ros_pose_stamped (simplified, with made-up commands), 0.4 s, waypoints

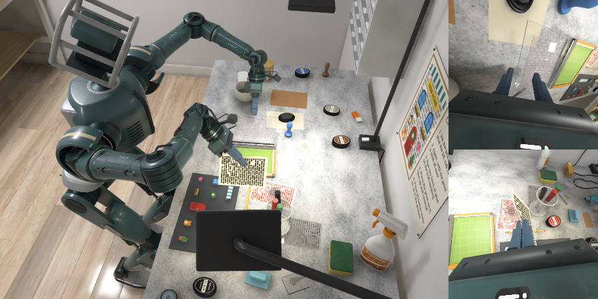R 479 -71 168, 72 -19 -66, 8 -93 35, 0. L 470 312 50, 5 -43 -90, 7 -90 43, 40. Base. Camera 590 -864 1086, -14 67 -73, 98 19 -2
right_pose: {position: {x: 0.4794, y: -0.0709, z: 0.1679}, orientation: {x: 0.906, y: 0.109, z: 0.381, w: 0.150}}
right_gripper: {position: 0.0002}
left_pose: {position: {x: 0.4697, y: 0.3118, z: 0.0498}, orientation: {x: 0.974, y: 0.041, z: 0.014, w: 0.221}}
left_gripper: {position: 0.0400}
base: {forward: 0.0000, left: 0.0000, turn_left: 0.000}

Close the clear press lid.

right_pose: {position: {x: 0.4673, y: -0.1522, z: 0.2190}, orientation: {x: 0.896, y: 0.128, z: 0.380, w: 0.193}}
right_gripper: {position: 0.0004}
left_pose: {position: {x: 0.4699, y: 0.3071, z: 0.0309}, orientation: {x: 0.969, y: 0.044, z: 0.016, w: 0.241}}
base: {forward: 0.0000, left: 0.0001, turn_left: 0.000}
